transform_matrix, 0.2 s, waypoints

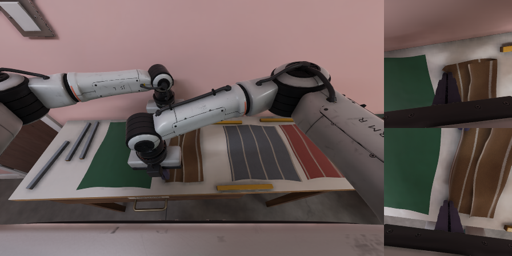R 292 94 813, 0 0 -100, 3 -100 0, 3. L 485 92 813, 0 0 -100, 3 -100 0, 3. Base. Head 0 52. Camera 144 0 1275, 62 0 -79, 0 -100 0
right matrix: 1.000 0.030 -0.001 0.292 0.030 -1.000 -0.005 0.094 -0.001 0.004 -1.000 0.813; gripper: 0.003
left matrix: 1.000 0.027 0.003 0.485 0.027 -1.000 0.002 0.092 0.004 -0.002 -1.000 0.813; gripper: 0.003
base: 0.000 0.000 0.000
head: 0.000 0.909

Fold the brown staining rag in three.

right matrix: 1.000 0.028 0.001 0.292 0.028 -1.000 -0.008 0.094 0.000 0.008 -1.000 0.812; gripper: 0.004
left matrix: 0.999 0.032 0.001 0.485 0.032 -0.999 -0.009 0.093 0.001 0.009 -1.000 0.812; gripper: 0.004
